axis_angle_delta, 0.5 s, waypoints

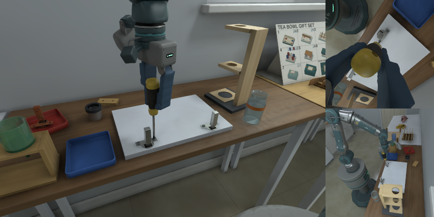R 443 32 155, 0 0 -100, 98 20 0, 29. Base. Camera 88 210 378, 73 -43 -53, -50 -86 1

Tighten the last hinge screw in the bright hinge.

position: 0.1 -0.2 -0.8; rotation: 0.01 -0.01 -1.00 26.8; gripper: 2.0
base: 0.0 0.0 0.0
